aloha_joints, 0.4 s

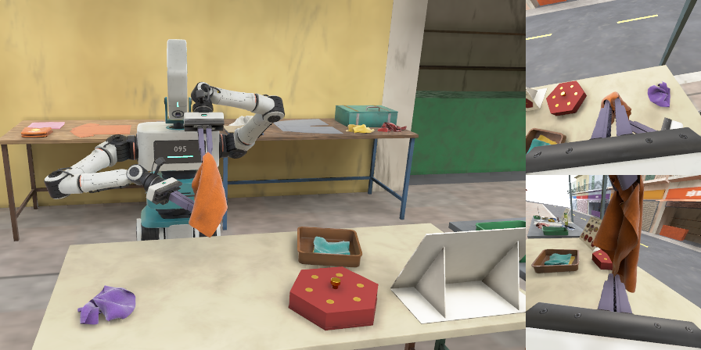R joints 72 42 -71 118 -135 37 36, 543 30 1017, 60 74 -32, 78 -63 2, 2. L joints 132 22 -91 93 87 -86 69, 545 58 1193, 71 -2 -71, -3 -100 -1, 9. Torso joints 285. Base. Camera 2008 -117 1606, -93 23 -30, 23 97 4
[2.296, 0.390, -1.597, 1.629, 1.520, -1.506, 1.213, 0.07, 1.249, 0.733, -1.234, 2.060, -2.350, 0.653, 0.625, 0.01, 0.285, 0.000, 0.000, 0.000]

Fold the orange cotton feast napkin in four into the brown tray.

[2.276, 0.538, -1.579, 1.718, 1.540, -1.402, 1.047, 0.00, 1.452, 0.737, -1.296, 2.080, -2.230, 0.823, 0.512, 0.00, 0.285, 0.000, 0.000, 0.000]
